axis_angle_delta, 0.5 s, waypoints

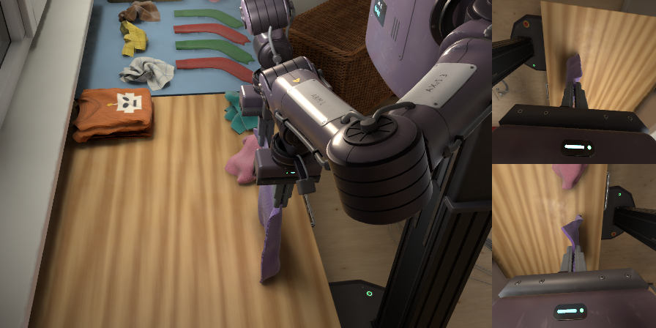R 320 -81 1006, 3 5 -100, -100 0 -3, 3. L 320 104 1006, 4 -14 -99, 100 0 4, 3. Base. Camera 502 819 1717, -12 -75 -65, -99 14 3

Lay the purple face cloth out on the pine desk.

right position: 15.1 0.0 -12.1; rotation: 0.01 1.00 -0.02 6.6; gripper: 0.1
left position: 15.1 0.1 -12.1; rotation: 0.02 1.00 0.04 6.3; gripper: 0.0
base: 0.0 0.0 0.0
